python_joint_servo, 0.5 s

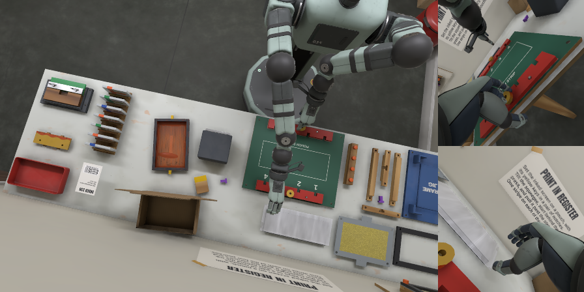R joints 114 -5 22 62 15 16 -10, 760 -63 82, 49 4 -87, 87 8 49, 52, tips 13 7 105, 17 72 105, 3 71 105, -11 72 102. L joints 137 -9 58 124 57 9 39, 405 -16 41, -1 0 -100, -100 -2 1, 34, tips 12 -10 104, 13 -77 105, 5 -36 62, -8 -34 55. Torso joints 635. Base. Camera 756 -284 1097, -16 -3 -99, -22 97 1
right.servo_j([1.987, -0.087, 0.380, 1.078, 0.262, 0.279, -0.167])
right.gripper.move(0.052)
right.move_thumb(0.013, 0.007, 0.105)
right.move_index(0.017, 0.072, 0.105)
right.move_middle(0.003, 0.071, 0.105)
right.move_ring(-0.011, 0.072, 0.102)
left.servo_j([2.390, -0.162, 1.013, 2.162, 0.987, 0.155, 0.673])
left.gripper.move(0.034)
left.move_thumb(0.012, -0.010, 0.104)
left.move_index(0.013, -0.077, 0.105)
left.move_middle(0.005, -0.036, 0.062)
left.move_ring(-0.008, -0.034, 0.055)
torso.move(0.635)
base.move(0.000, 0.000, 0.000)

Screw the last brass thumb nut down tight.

right.servo_j([1.982, -0.087, 0.379, 1.070, 0.261, 0.275, -0.168])
right.move_ring(-0.011, 0.073, 0.102)
left.servo_j([2.407, -0.119, 1.003, 2.259, 0.987, 0.189, 0.706])
left.gripper.move(0.026)
left.move_index(0.013, -0.062, 0.105)
